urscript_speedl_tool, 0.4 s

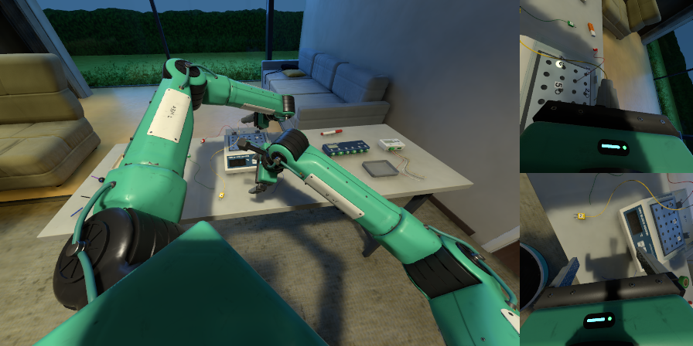R -18 389 424, -40 79 46, 8 -47 88, 110. L -70 354 747, -82 44 37, 4 -60 80, 0. Camera 513, 0 67 74, 100 0 0

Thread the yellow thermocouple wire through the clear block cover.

speedl(in_tool([0.000, 0.000, 0.000, 0.00, 0.00, 0.00]), a=5) # right
rq_move(0) # right
speedl(in_tool([0.000, 0.000, 0.000, 0.00, 0.00, 0.00]), a=5) # left
rq_move(255) # left
